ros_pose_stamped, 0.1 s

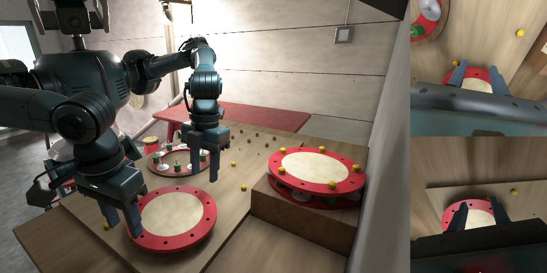R 552 -216 80, -2 8 -100, -98 -21 0, 46. L 558 -1 79, 0 -9 -100, 100 1 0, 46. Base. Camera 869 -348 376, -60 69 -40, 77 64 -5
right_pose: {position: {x: 0.5518, y: -0.2159, z: 0.0802}, orientation: {x: -0.776, y: 0.629, z: 0.030, w: 0.025}}
right_gripper: {position: 0.0458}
left_pose: {position: {x: 0.5580, y: -0.0013, z: 0.0789}, orientation: {x: 0.702, y: 0.711, z: -0.032, w: 0.033}}
left_gripper: {position: 0.0457}
base: {forward: 0.0000, left: 0.0000, turn_left: 0.000}

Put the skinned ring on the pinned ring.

right_pose: {position: {x: 0.5658, y: -0.2304, z: 0.0791}, orientation: {x: -0.731, y: 0.681, z: 0.028, w: 0.027}}
left_pose: {position: {x: 0.5606, y: -0.0050, z: 0.0785}, orientation: {x: 0.692, y: 0.720, z: -0.030, w: 0.035}}
base: {forward: -0.0003, left: -0.0001, turn_left: 0.000}
